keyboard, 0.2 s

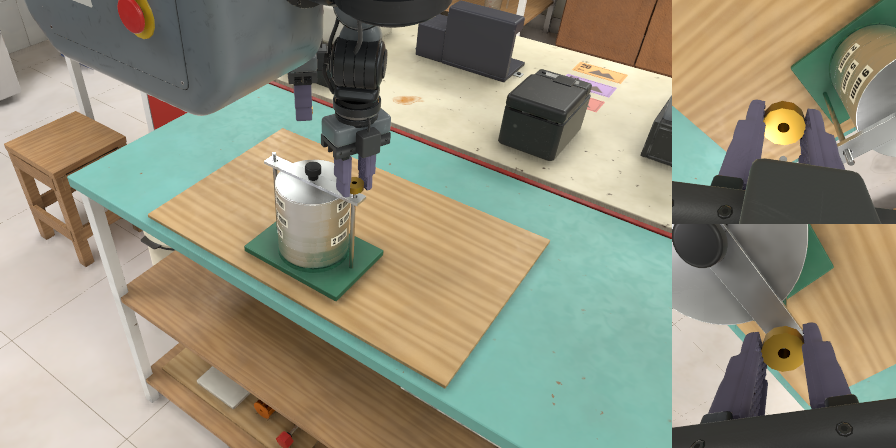R 36 580 793, 0 100 0, 87 0 48, 30. L -53 552 981, 2 100 1, 10 1 -100, 30. Base. Camera 791, 1 64 77, 100 -1 0

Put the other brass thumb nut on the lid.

R> x30 L> a24 r14 s35 q3 x30
